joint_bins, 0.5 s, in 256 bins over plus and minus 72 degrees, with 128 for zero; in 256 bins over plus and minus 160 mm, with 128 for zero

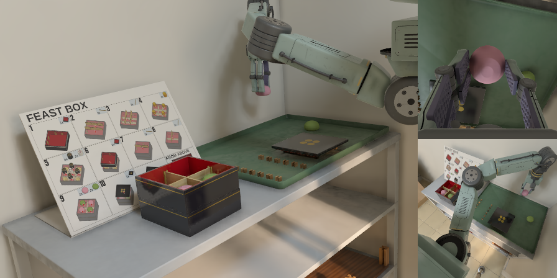R joints -24 114 88 74 -112 -98 -61, 792 -152 184, 2 0 -100, 18 -98 0, 45. Torso joints 618. Base. Camera -222 1027 458, 71 -64 -28, -69 -72 -10

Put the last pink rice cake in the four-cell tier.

94 127 117 154 126 128 120 95 128 128 128 128
